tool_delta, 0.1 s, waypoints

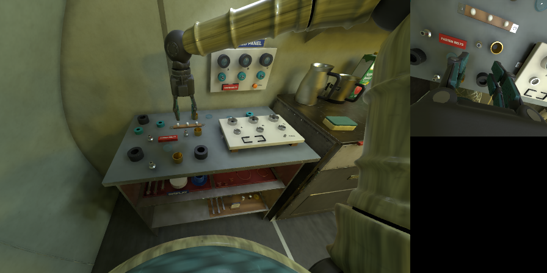R -81 292 494, 0 100 -1, 99 0 14, 51. Base. Head -8 40. Camera 437, 0 64 76, 100 0 0

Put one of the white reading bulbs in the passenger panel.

R540481528500500500500 B500500500 E499499
